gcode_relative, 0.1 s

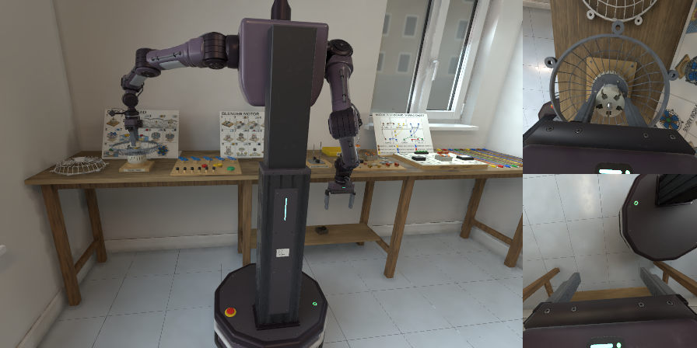R 118 -336 642, 0 0 -100, 0 100 0, 110. L 444 641 884, 0 0 -100, 100 2 0, 51. Base. Camera -989 223 1184, 94 -15 -31, -15 -99 3

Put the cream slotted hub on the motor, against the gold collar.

T2 G91 G1 X0.0 Y0.0 Z0.0 A0.0 B0.0 C0.0 S65.6
